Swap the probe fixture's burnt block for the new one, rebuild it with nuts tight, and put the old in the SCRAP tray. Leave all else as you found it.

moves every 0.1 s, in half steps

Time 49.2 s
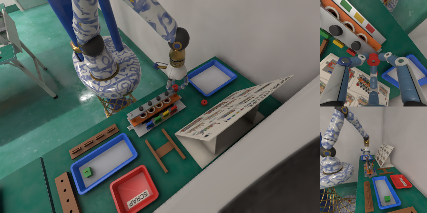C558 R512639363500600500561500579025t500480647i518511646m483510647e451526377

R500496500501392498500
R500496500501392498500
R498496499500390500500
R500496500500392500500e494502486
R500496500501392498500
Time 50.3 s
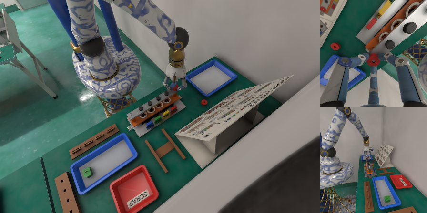C558 R512639363500600500425500566025t500480647i518511646m483510647e447528368

R500498500500506500500t500504499i496497498m505497498
R500498500500528500500t500499500i501500500m499500500
R500498500499556502500t500499500i501501500m499500500
R500498500499584502500t500498500i501501500m498500500
R500500500500602500500t500498500i501502500m498500500
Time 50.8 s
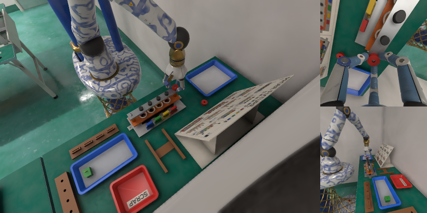C558 R513639363500600500456500590029t500477647i520511647m481512647e448527371

R498500499500610500500t500495499i504503499m494502499
R498500499499612502500t500494499i505503500
R500500500499610502500t500496499i503501500
R500500500499612502500t500499500
R500498500500612500500
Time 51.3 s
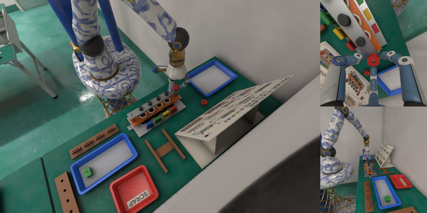C558 R512639363500600500556500583040t500471646i524514647m476514647e450526377

R500498500498612499500
R500500500499610502500
R500500500499610502500
R500500500499612502500
R500500500500612500500
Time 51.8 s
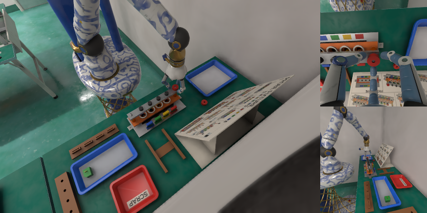C558 R512639363500600500600500493040t500472647i524514647m475514647e452526382

R500500500498612499500
R498500499498612501500
R500498500499612502500
R500498500500610500500
R500500500498610499500
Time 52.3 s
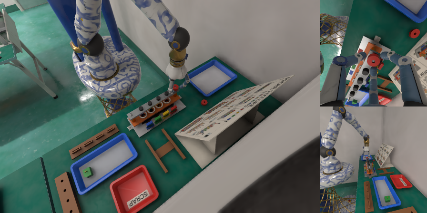C558 R512639363500600500543500410040t500472647i524514647m475514647e454525387

R500500500498612499500
R500500500500612500500
R498500499500612500500
R498500499499612502500
R500500500499612502500
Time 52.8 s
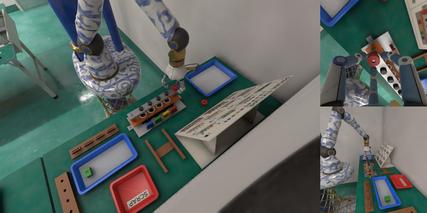C558 R512639363500600500442500418040t500472647i524514647m475514647e456526392

R502500501498612501500
R500500500498604499500
R500498500500564500500
R500498500500522500500
R500500500
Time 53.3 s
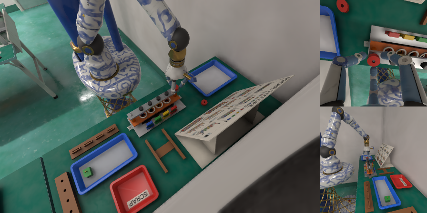C558 R512639363500600500403500476040t500472647i524514647m475514647e457526396

hold
Rt500503500i498499500m502499500
Rt500509500i493496500m507496500
Rt500512500i490494500m510494500
Rt500511500i490494500m511494500
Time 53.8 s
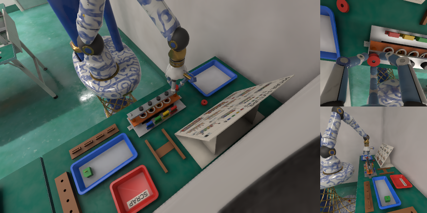C558 R512639363500600500403500476028t500478647i519511647m480511647e457526396

Rt500502498i497499498m502499498
Rt500506496i492496495m507496495
Rt500510494i487493492m512493492
Rt500507496i492495495m507496496
R498498499500492500500t500506497i493496496
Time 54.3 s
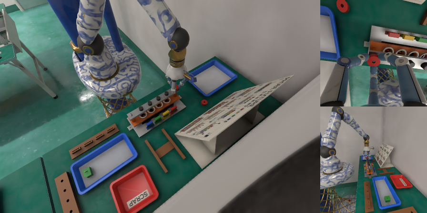C558 R513639363500600500403500476026t500479646i518510646m482510646e457526396

R498498499500454500500
R500496500500414500500
R500496500500396500500
R498496499500392500500t500508497i491494496m509496496
R498496499502392499500t500509496i490493495m511495495
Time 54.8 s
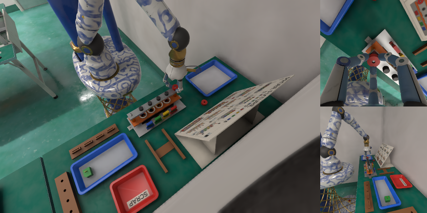C558 R513639363500600499445499416026t500479646i518510646m481510646e456526392

R498496499502392499500t500510496
R498496499500392500500e493498490
R498496499500392500500
R500496500502392501500
R501496498502392499500
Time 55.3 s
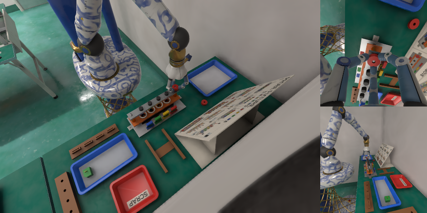C558 R512639363500600500542500409026t500479646i518510646m482510646e454525387

R501496498501392498500
R500496500500394500500
R500496500500392500500
R501496498502392499500
R501496498502392499500
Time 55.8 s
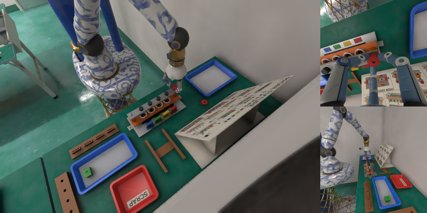C558 R512639363500600500599500489026t500479646i518510646m482510646e452525382

R500496500500392500500
R500496500500390500500
R500496500500392500500
R500496500501392498500
R500496500502392499500
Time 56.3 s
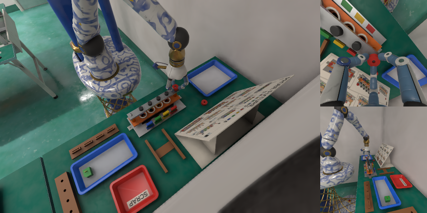C558 R512639363500600500561500579026t500479646i518510646m482510646e450526377

R500496500502392501500
R500496500500392500500
R500494500501392498500e493502488
R500494500501392498500
R499496502501392498500
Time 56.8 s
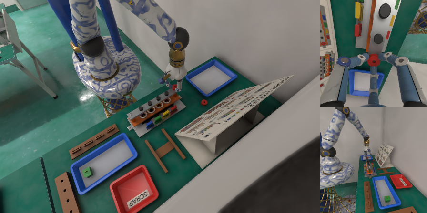C558 R512639363500600500464500593026t500479646i518510646m482510646e449527372

R499496502500398500500
R500494500500436500500i489493494m510493495
hold
hold
R499496502500500500500
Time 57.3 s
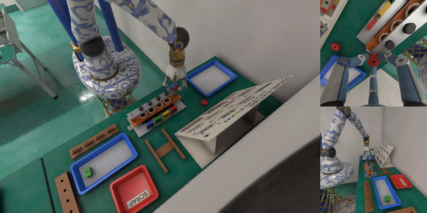C558 R512639363500600500425500566026t500479646i518510646m481510646e448528369

Rt500507497i492495496m508495496
Rt500502499i497498499m503498499
R500498500500506500500t500499500i501500500m499500500
R500498500500528500500t500499500i501501500m499501500
R500498500500556500500t500499500i501501500m498501500
R498498499500582500500t500498500i501502500m498501500
